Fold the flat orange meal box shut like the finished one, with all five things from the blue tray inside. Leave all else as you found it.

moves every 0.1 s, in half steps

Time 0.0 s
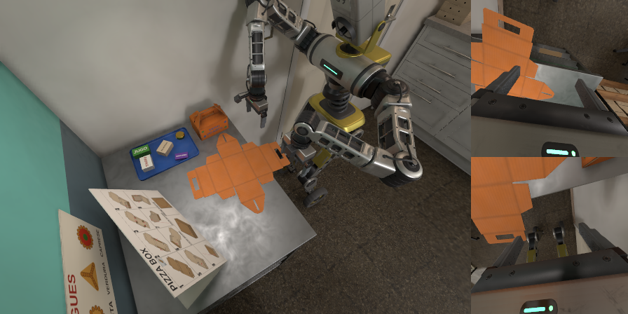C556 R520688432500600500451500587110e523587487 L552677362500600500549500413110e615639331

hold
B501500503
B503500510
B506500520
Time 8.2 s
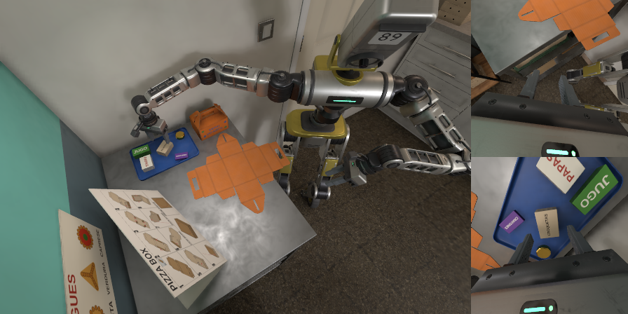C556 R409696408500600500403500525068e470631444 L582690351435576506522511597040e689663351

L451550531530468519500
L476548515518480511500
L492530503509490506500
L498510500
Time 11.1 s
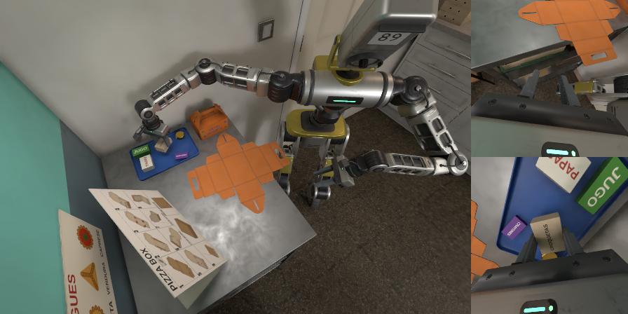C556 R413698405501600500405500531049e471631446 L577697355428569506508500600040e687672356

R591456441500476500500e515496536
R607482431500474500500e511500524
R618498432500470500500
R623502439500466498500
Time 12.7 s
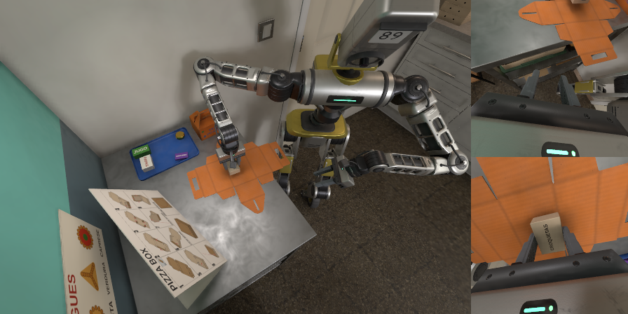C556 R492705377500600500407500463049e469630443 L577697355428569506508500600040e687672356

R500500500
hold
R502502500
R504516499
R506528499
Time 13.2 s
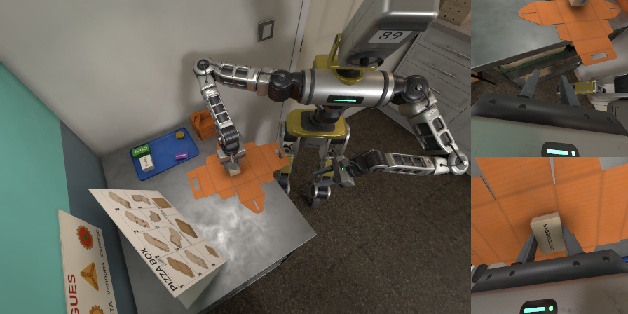C556 R493708377500600500407500463049e469630442 L577697355428569506508500600040e687672356

R504524499500502502500
R502512500500502500512
R500502500500500500500
R500500502
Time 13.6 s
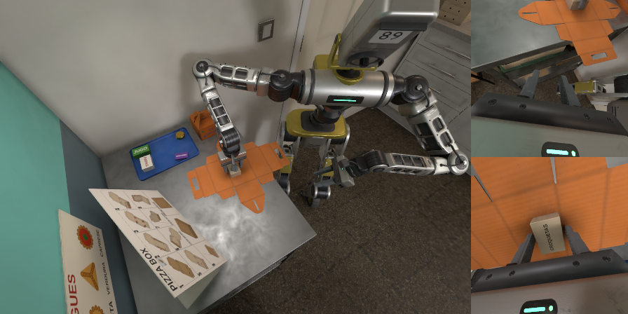C556 R493710377500600500407500464061e469630440 L577697355428569506508500600040e687672356

hold
R500500500
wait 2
R500466500
R496430499500504500519e509504525
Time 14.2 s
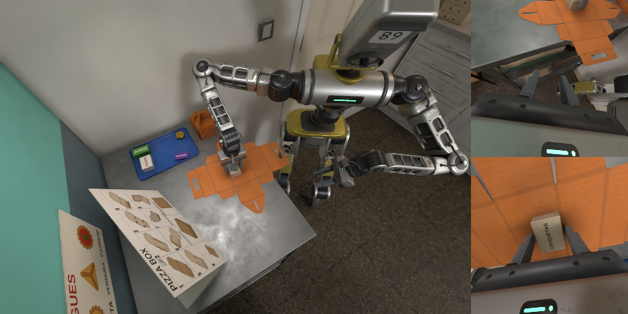C556 R493707377500600500407500464061e469630441 L577698354428569506508500600040e687672356

R477412498499518504500
R451414499495532507500
R416438497494542509500 L500500500
R387468494492550512500
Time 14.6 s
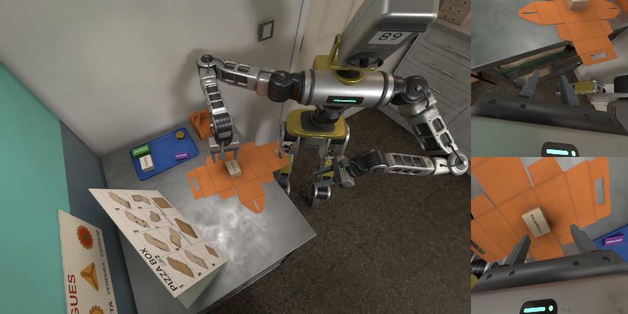C556 R482690377495600498401494485080e472630449 L577697355428569506508500600040e687672356

R373488495490556512500e508504519
R371496497488560510500e504508513
R372498501484562511500
R371500507482562511500
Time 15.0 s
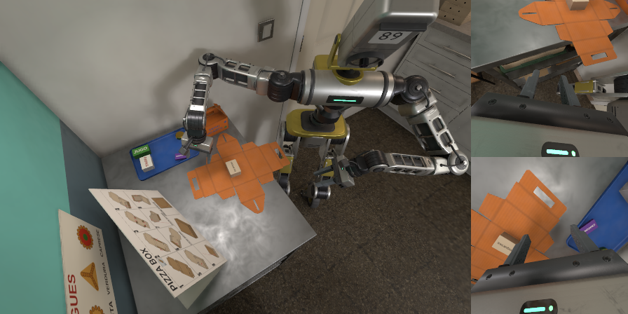C556 R454688376485599493405488530080e473630452 L577697355428569506508500600040e688672356

R373500515482562511500
R374500521479562510500e500506502
R377500529477558508500e503508506
R379500537479554508500e500508502
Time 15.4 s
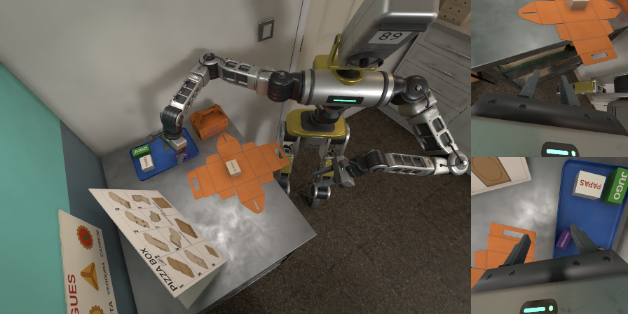C556 R427688381474596487430491571080e473631452 L577698355428569506508500600040e688672356

R379504540481548508500e497510494
R385510537481542508500
R408520529487528504500
R434526516492516503500
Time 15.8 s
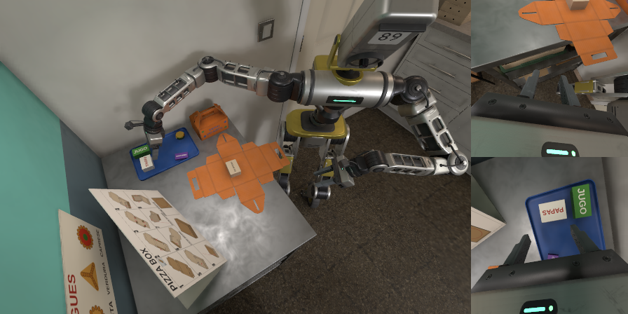C556 R403691389467593484455499589080e472633449 L577698355428569506508500600040e688672356

R462520505496508503500
R484510501
R494504501
hold
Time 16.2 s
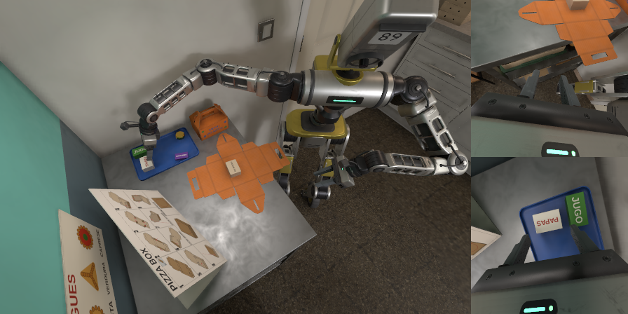C556 R398693390465592484459500591080e471633446 L577698355428569506508500600040e688672356

hold
R493522493500498500500
R484546489500496500500
R479560486500494500500
